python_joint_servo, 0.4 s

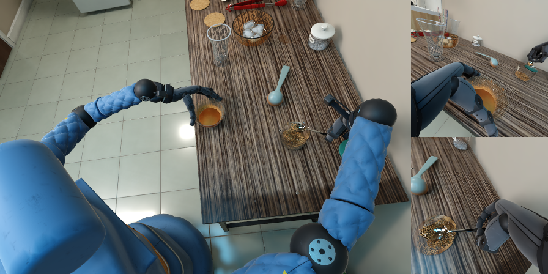R joints 117 28 -96 42 97 -75 26, 773 -295 73, -30 20 -93, 94 -12 -33, 0, tips 16 37 107, 24 51 109, 6 44 69, -13 41 61. L joints 64 40 -42 111 56 -54 70, 640 82 49, 0 -77 -64, -100 0 -1, 96, tips 18 29 112, 29 -106 123, 6 -105 125, -17 -101 121. Torso joints 131. Camera 345 -272 741, 27 37 -89, 64 -76 -13
right.servo_j([2.039, 0.497, -1.671, 0.736, 1.689, -1.307, 0.446])
right.gripper.move(0.000)
right.move_thumb(0.016, 0.037, 0.107)
right.move_index(0.024, 0.051, 0.109)
right.move_middle(0.006, 0.044, 0.069)
right.move_ring(-0.013, 0.041, 0.061)
left.servo_j([1.112, 0.697, -0.740, 1.943, 0.985, -0.950, 1.219])
left.gripper.move(0.096)
left.move_thumb(0.018, 0.029, 0.112)
left.move_index(0.029, -0.106, 0.123)
left.move_middle(0.006, -0.105, 0.125)
left.move_ring(-0.017, -0.101, 0.121)
torso.move(0.131)

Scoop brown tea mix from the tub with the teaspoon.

right.servo_j([2.082, 0.540, -1.710, 0.950, 1.726, -1.300, 0.685])
right.move_thumb(0.018, 0.040, 0.106)
right.move_index(0.024, 0.047, 0.107)
left.servo_j([1.106, 0.695, -0.743, 1.941, 0.978, -0.944, 1.217])
left.move_thumb(0.016, 0.025, 0.114)
left.move_index(0.030, -0.102, 0.125)
left.move_ring(-0.018, -0.101, 0.121)
